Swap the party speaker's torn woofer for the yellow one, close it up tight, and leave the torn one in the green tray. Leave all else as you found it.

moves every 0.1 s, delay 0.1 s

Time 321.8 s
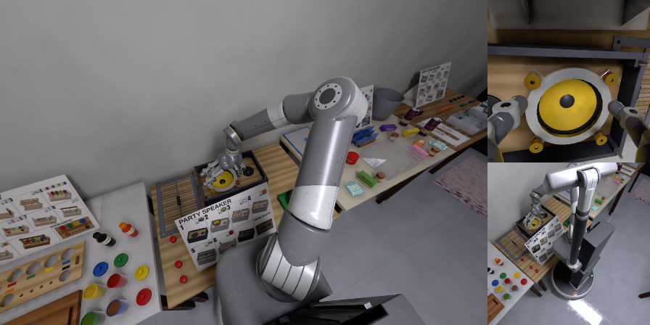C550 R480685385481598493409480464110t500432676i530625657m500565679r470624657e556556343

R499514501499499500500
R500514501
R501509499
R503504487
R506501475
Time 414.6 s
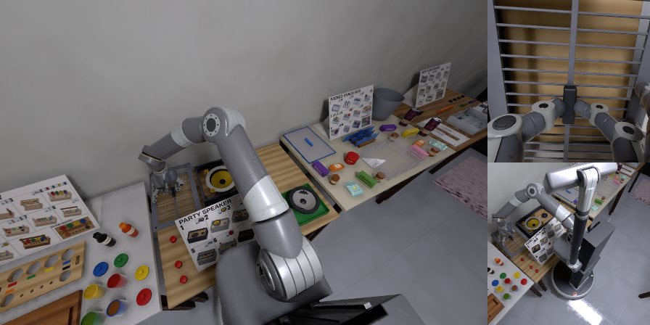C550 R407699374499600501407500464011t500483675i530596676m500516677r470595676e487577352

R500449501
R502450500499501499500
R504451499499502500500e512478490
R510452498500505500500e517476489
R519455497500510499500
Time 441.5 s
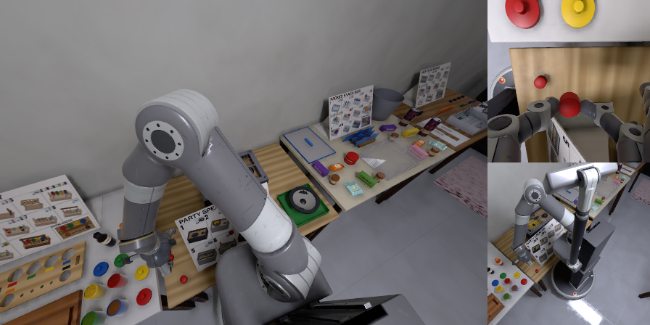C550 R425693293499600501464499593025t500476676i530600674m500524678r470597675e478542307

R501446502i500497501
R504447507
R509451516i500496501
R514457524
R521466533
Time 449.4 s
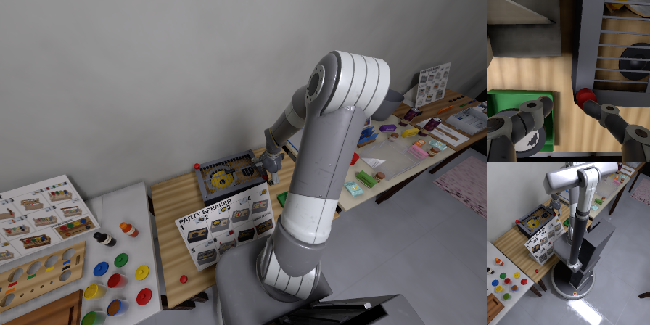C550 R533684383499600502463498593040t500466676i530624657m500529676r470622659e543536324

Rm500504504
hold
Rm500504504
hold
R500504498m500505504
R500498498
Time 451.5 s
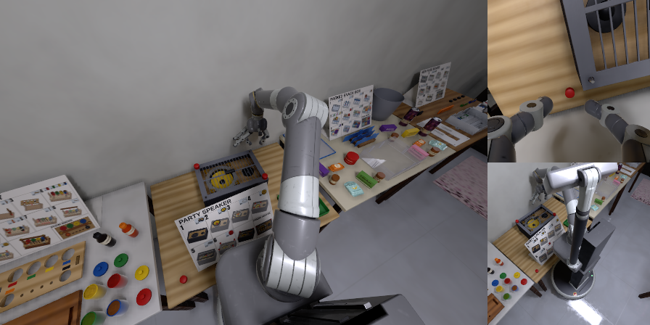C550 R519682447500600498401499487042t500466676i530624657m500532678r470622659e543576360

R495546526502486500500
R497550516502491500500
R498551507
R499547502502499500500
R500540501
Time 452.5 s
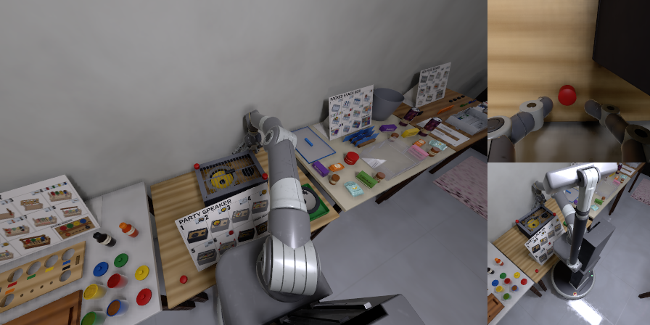C550 R516719460500600500407500464042t500466676i530624657m500532678r470622659e535611371

R500502501
R500509501
R500516501
R500518500
R500514501
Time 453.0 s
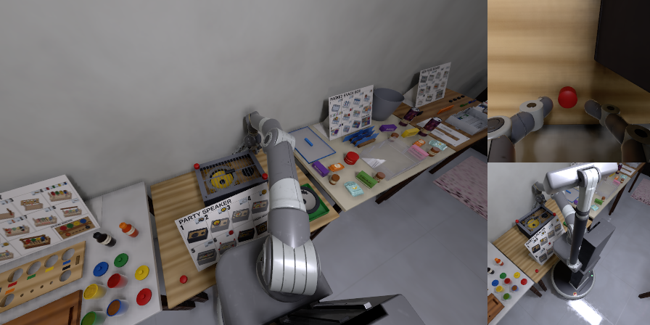C550 R516723460500600500407499464042t500466676i530624657m500532678r470622659e533615371

R500509500
R500505500
hold
hold
R500500500
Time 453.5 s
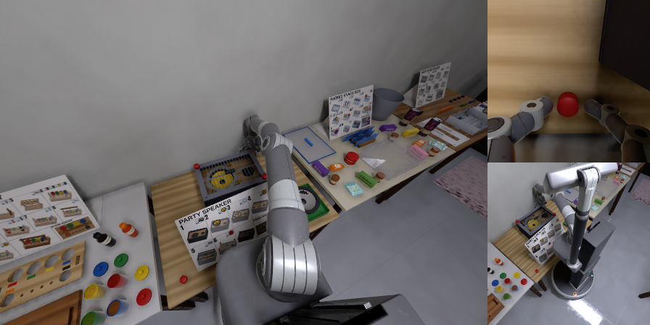C550 R516728460500600500407500464042t500466676i530624657m500532678r470622659e533619371

hold
Rt500505500m500496500r500503497
Rm500495500
Rt500506500
Rt500506500m500495500
Rt500505500m500496500
Rt500505500m500495500
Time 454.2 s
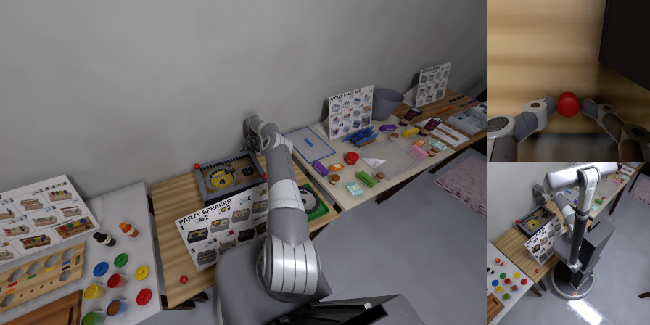C550 R516728460500600500407500464033t500471676i530624657m500527678r470621660e533619371

Rt500501500m500499500
Rt500504498i500498502m500494498r500502498
Rt500507497i500493506m500488496r500498501
Rt500510497m500485495r500494504
Rt500509497i500492506r500493505
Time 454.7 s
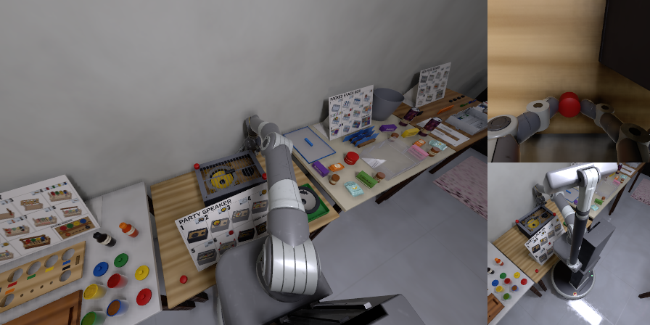C550 R516728460500600500407500464025t500475676i530621660m500524678r470617664e533619371

Rt500509497i500492506r500496503
Rt500509497i500492506r500499501
R500498500i500492505r500501500
R500496500i500492505
R500493500i500492505
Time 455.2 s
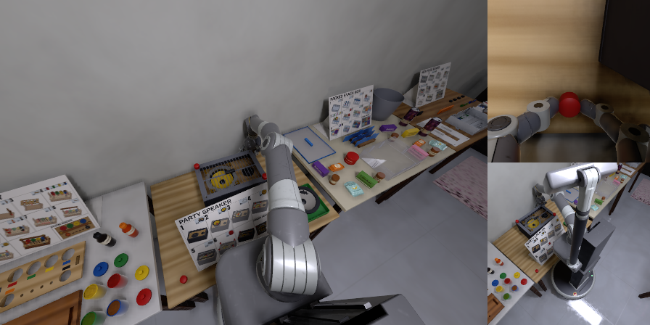C550 R516727460500600500407500464025t500476675i530608669m500524678r470608670e533619371

R500490500i500492505r500497502
R500478500i500493504r500496503
R500465500
R500455500r500499500e506468497
R500451499i500498501m500485495r500502498e507468496
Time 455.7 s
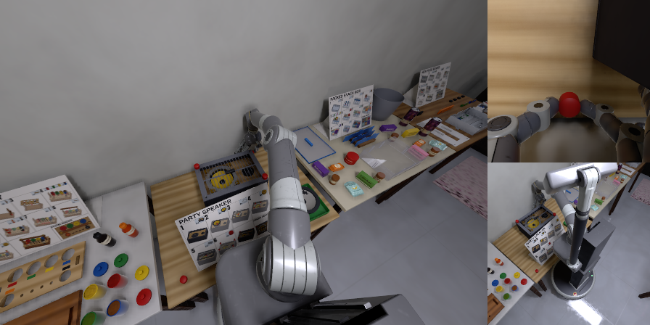C550 R516715460500600500407500464025t500476675i530599675m500524678r470605672e534610371

R499449497e505466495
R499450495r500497502e504465492
R497451491i500499500r500494503e504463490
R495455484e506461488
R491467474
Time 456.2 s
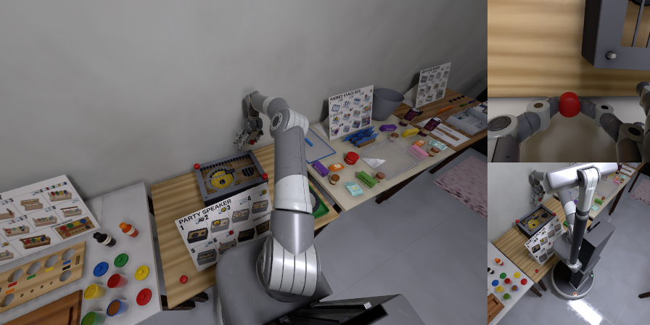C550 R515688457500600501407500464025t500476675i530597676m500524678r470602674e538590366

R489481466i500498501r500496502
R489493465
R491499470499499500500
R494500483
R498500495499500500500
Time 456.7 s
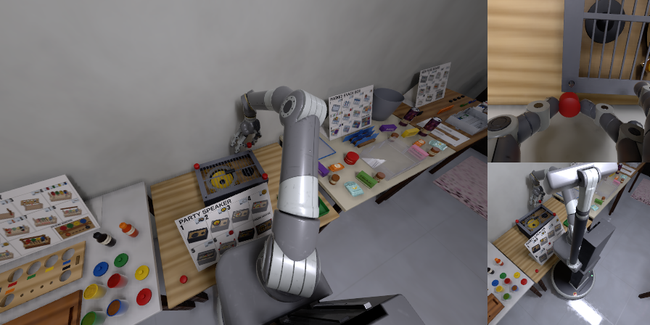C550 R510681441500600501407500463025t500476675i530595677m500524678r470597676e542570358

hold
hold
R502503497499500501500
R503506495498500502500
R504508494499500502500
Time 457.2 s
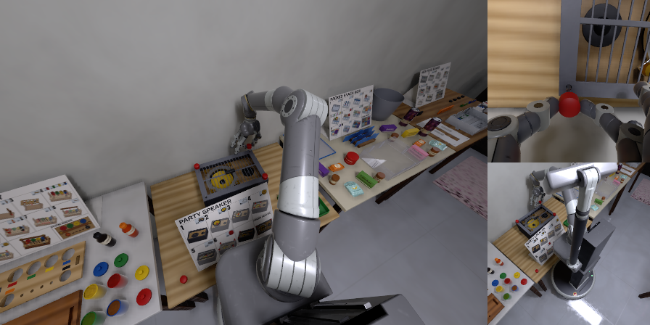C550 R510682440499600499407499463025t500476675i530595677m500524678r470597676e542570357

R503507494
R502506496
R501506499
R501507500
R500507500
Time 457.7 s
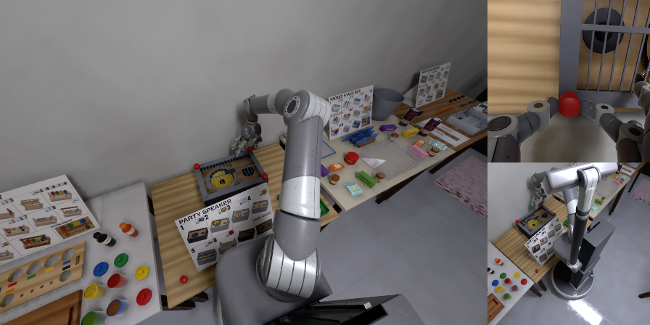C550 R511686438498600498407497463025t500476675i530595677m500524678r470597676e544571357

R500506500
R500504500
R500502500
hold
hold
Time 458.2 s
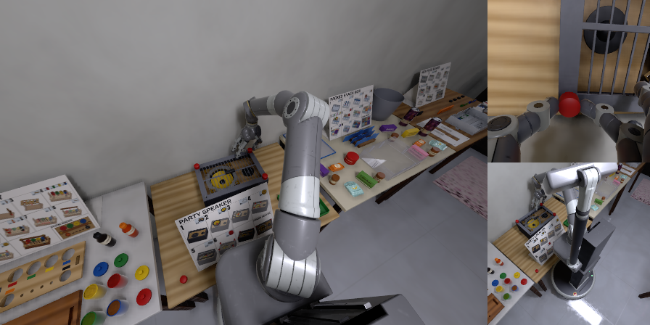C550 R511688438498600498407497463025t500476675i530595677m500524678r470597676e544572358

Rt500507498m500489496r500499500
R500500500t500502499m500496499
Rt500499500m500501500r500501500
Rt500498500m500502500r500501500
Rt500497500m500503500
Rt500496500m500504500
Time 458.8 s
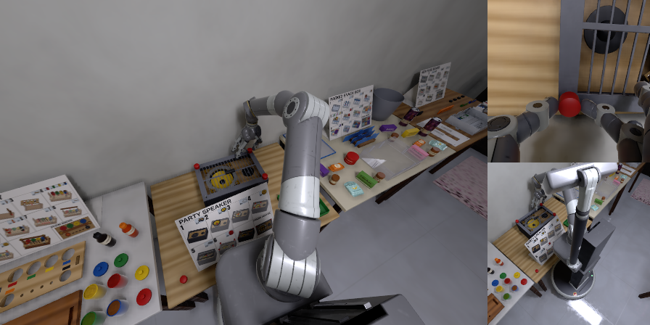C550 R511688438498600499407497463028t500474676i530595677m500526678r470597676e544572358

Rt500493500i500515492m500505500r500513492
Ri500520488r500520487
Ri500521487r500520487
Ri500516489r500514490
Ri500510492r500509493
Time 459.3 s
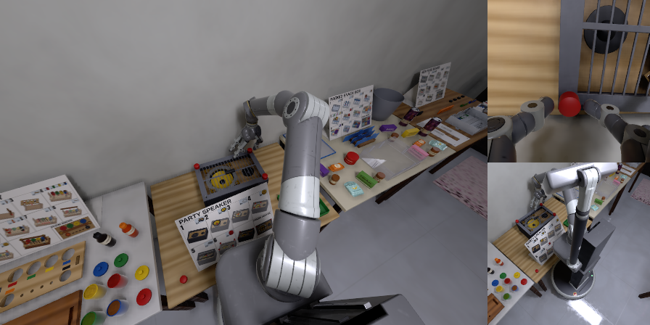C550 R511688438498600499407497463041t500467676i530613666m500531678r470615665e544572358

Ri500505495
Ri500504496r500503497
Ri500503497r500502498
R500499500i500503497
R500495500
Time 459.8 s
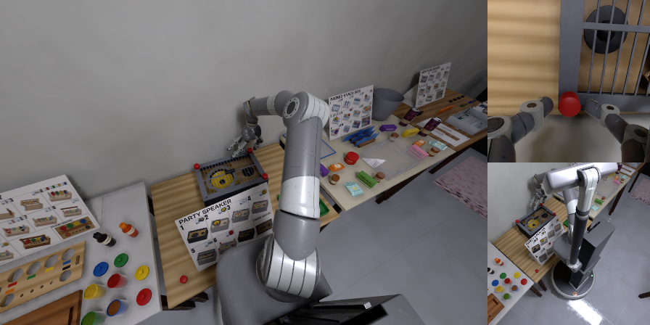C550 R511688438498600499407497463041t500467676i530619662m500531678r470624658e544572358

R500489500i500506495
R503486500501500499500i500507494
R507485502501500498500i500505496
R513489505501500498500i500503497
R516495506
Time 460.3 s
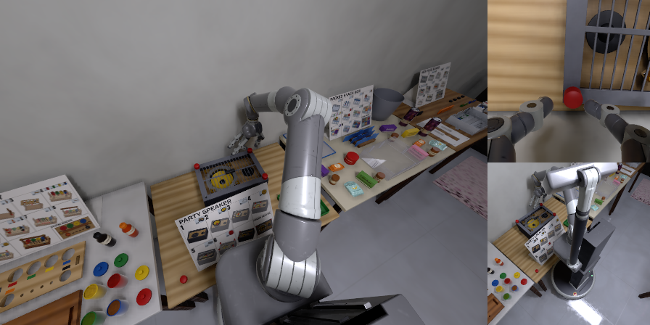C550 R513683438499600500407499463041t500467676i530623658m500531678r470624657e544569356

R513501505
R507505503
R502507501
R500508500
R500508500
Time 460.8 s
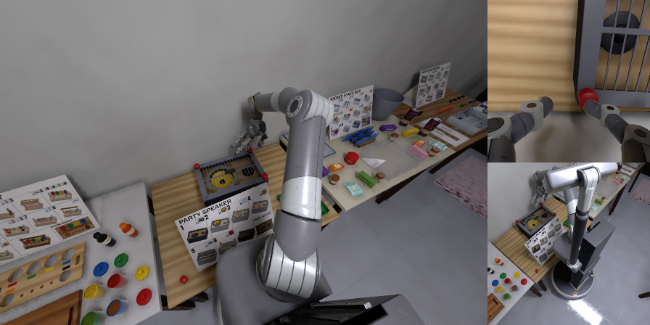C550 R518683440500600500407500463041t500467676i530625657m500531677r470624657e546570356

R500510500
R501510501m500502502
hold
Rm500503503
hold
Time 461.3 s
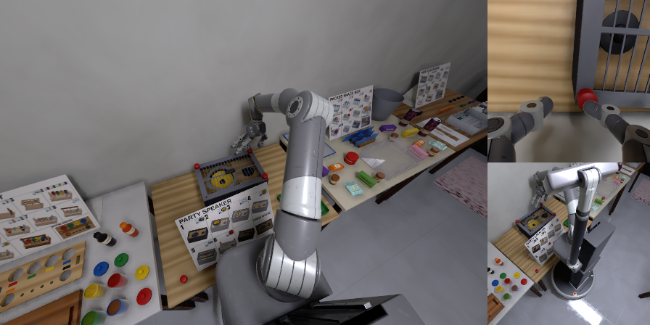C550 R518684441499600500407499463040t500467676i530625657m500530676r470624657e546571357

Rm500504504
hold
R501507501m500504504
R501502501m500504504
R500494500
R498479497500501498500m500504502
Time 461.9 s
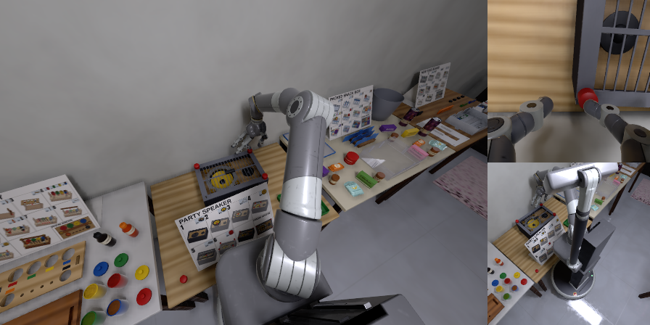C550 R518683441499600500407499463041t500467676i530625657m500531678r470624657e546570357

R495464493500502499500m500501499e499479487
R490459481501504500500m500498498e500470480
R486463470500507500500e497465474
R481471461499509499500m500498499e494465472
R477481455499510499500
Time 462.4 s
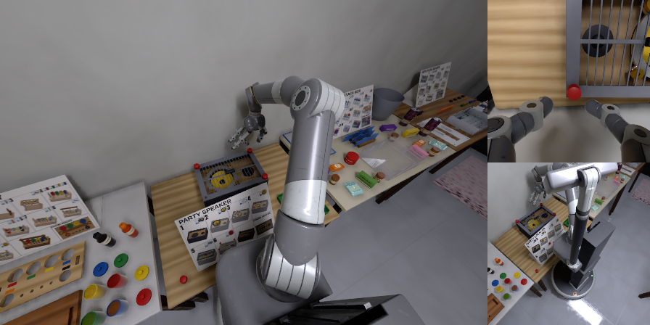C550 R514666433500600501405500469043t500467676i530625657m500532679r470624657e545557347

R476490453499511500500
R475494452499511501500
R475497451499511500500
R475498451499511500500
R475498451499511500500
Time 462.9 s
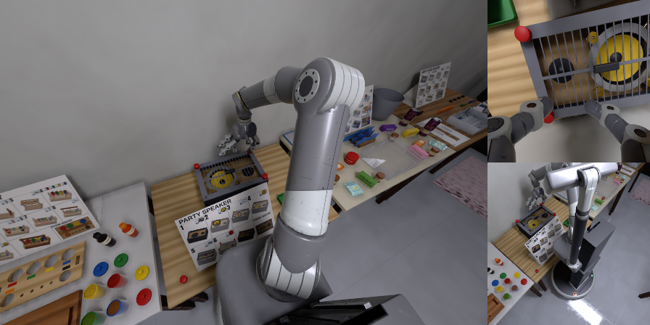C550 R501661407500600500401500489042t500467676i530625657m500532678r470624657e540541331

R476497452499511500500
R476497452499511501500
R475498451499511501500
R475498451499511500500
R475497452499511500500
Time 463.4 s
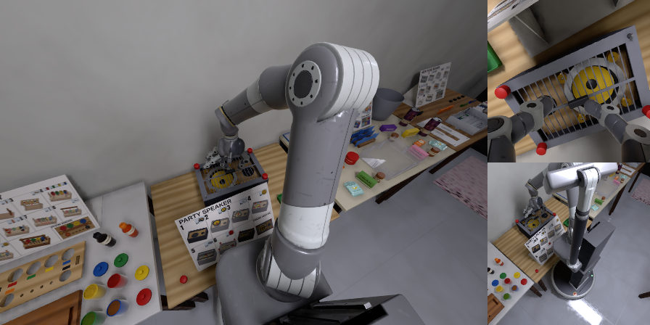C550 R489659383500600500400500509042t500467676i530625657m500532678r470624657e532530315

R476497452500511500500
R476498451500511500500
R475498451499511500500
R475498453499511501500
R475498453499511501500
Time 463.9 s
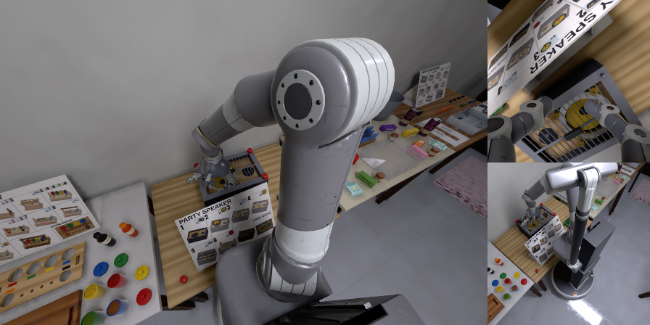C550 R473658353501600501405500533042t500467676i530625657m500532678r470624657e524524299

R476497452499510500500
R476497452499510500500
R475498452499511501500
R475498452499511501500
R475499451499511500500
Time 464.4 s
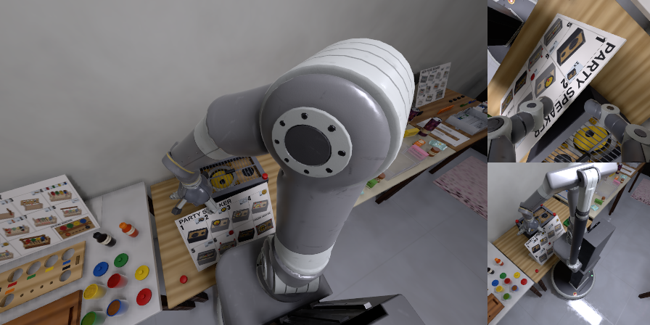C550 R459657327500600501415500552042t500467676i530625657m500532678r470624657e520522284

R475500452499511500500
R475503452499511501500
R475507453499511501500
R476511454499510501500
R478517459499509501500e478508534
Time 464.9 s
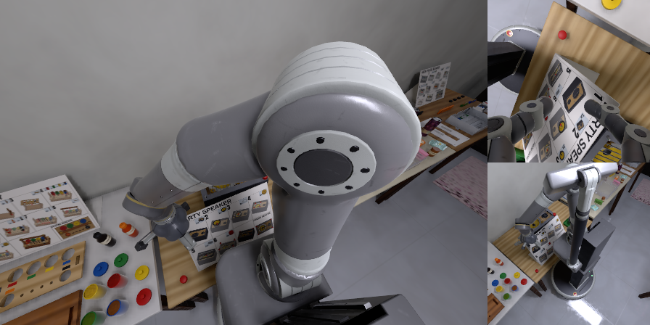C550 R446658300501600501428500569042t500467676i530625657m500532678r470624657e516522284

R481522464499508500500e471512537
R484529470499507501500e464515531
R487537475499506501500
R491544481500505501500
R494549489500503501500
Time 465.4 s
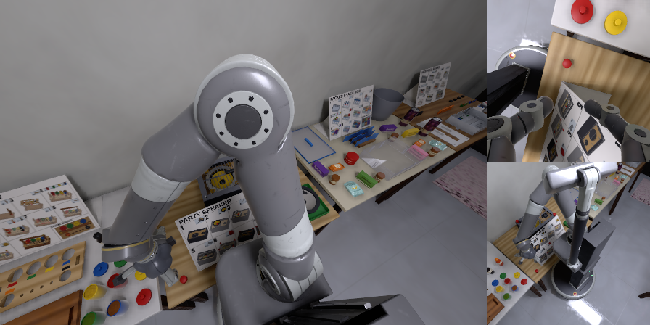C550 R436672281501600500438501579042t500467676i530625657m500532678r470624657e498529300

R498552495
R500553499
R501553501
R500551502e458529490
R500547502e462528486
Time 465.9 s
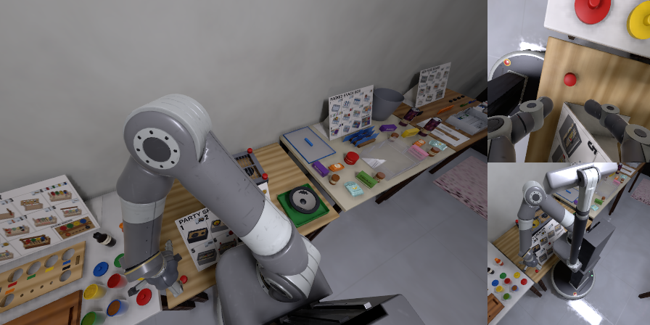C550 R434701278501600499440501580042t500467676i530625657m500532678r470624657e472544303

R500539502
R501527501
R500512502
hold
hold
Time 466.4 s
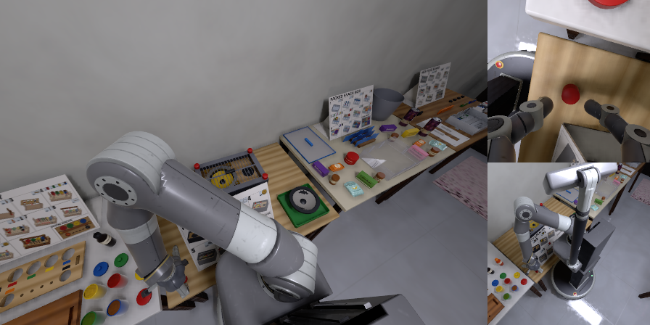C550 R434719278501600500440501580042t500467676i530625657m500532678r470624657e457556297

hold
R500508501
R500517502
R499518501
R500513500
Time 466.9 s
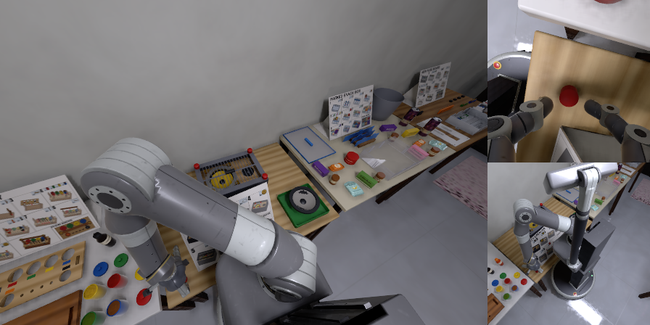C550 R434723279500600500440500580042t500467676i530625657m500532678r470624657e454558294

R500508500
R500505500
hold
hold
hold
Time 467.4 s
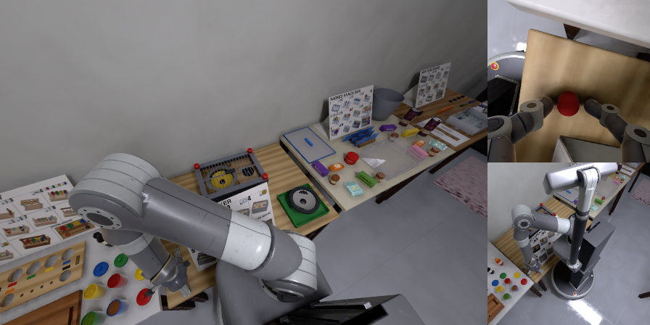C550 R434728279500600500441500580042t500467676i530625657m500532678r470624657e451562290

Rt500505500m500494500
hold
Rm500494500
Rt500505500m500494500
Rt500504500m500494500
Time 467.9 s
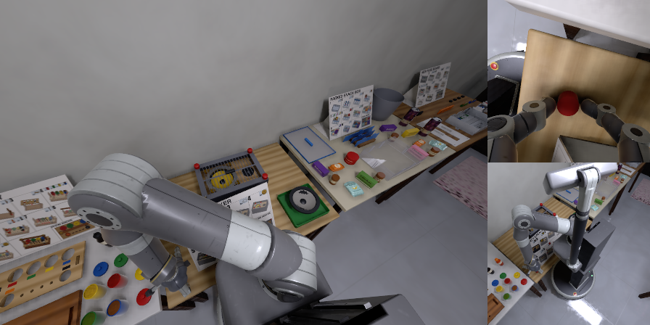C550 R434727279500600500441500580032t500471676i530625657m500526678r470624657e451561290

Rt500504500m500494500
Rt500501500m500496499
Rt500505498i500495504m500491496r500496504
Rt500508497i500493506m500486494r500493506
Rt500510497i500493506m500486495r500493506
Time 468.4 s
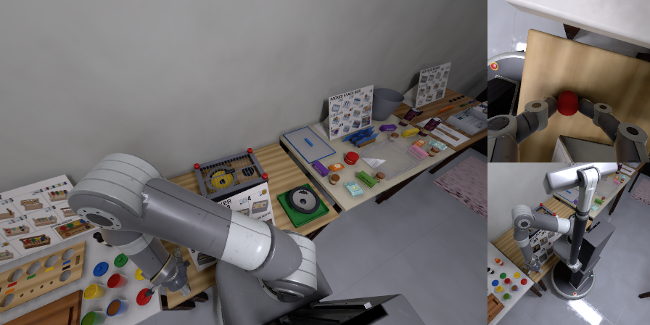C550 R434727279500600500441500580025t500473676i530622659m500522678r470623659e451561290

Rt500510497i500492506m500486495r500492506
Ri500492506r500492506
R500499500i500492506r500492506
R500497500i500492505r500492505
R500495500i500492505r500492505
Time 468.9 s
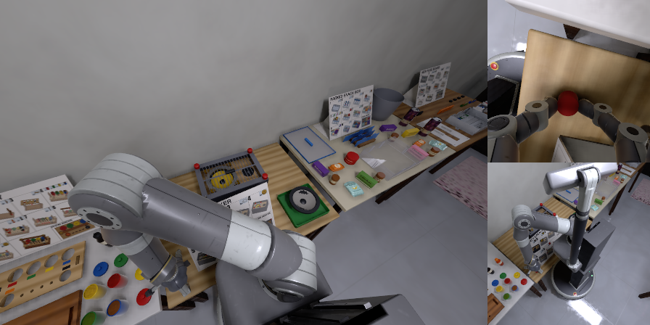C550 R434727279500600500441500580024t500474676i530611668m500521678r470611668e451561290

R500493501i500492505r500493504
R499484502i500492505r500493504
R498469503
R493458509i500497501r500496502
R485455516e536476532
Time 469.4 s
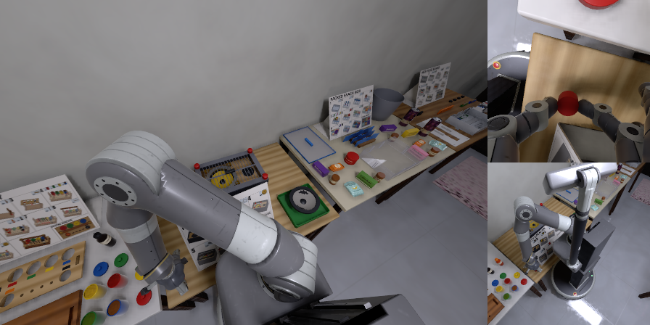C550 R433716280500600500441500580024t500474676i530599675m500521678r470600674e457555296

R477459524i500499500r500497501
R473467531i500497501r500497501
R470474538
R470480542i500497501r500497501
R471484544
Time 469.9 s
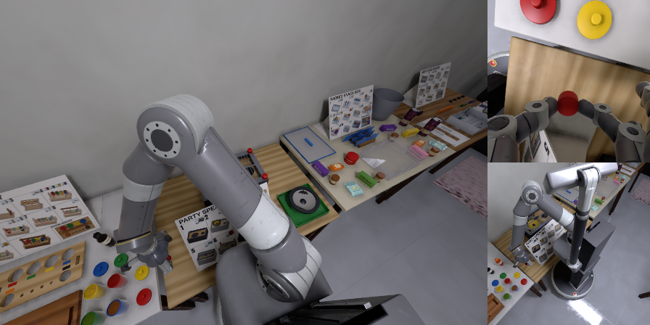C550 R419697296500600500440500580024t500474676i530596676m500521678r470596676e473547312

R474487547
R480489550
R487490552e511509524
R497489552
R507489553
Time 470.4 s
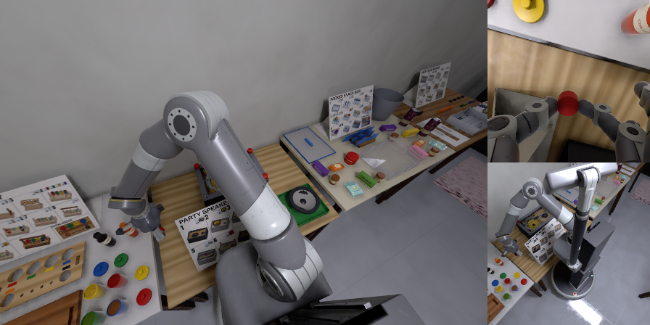C550 R409691323500600499440501580024t500474676i530595676m500521678r470594676e478552325

R518489549
R528490544
R536489539
R541489534
R545489529
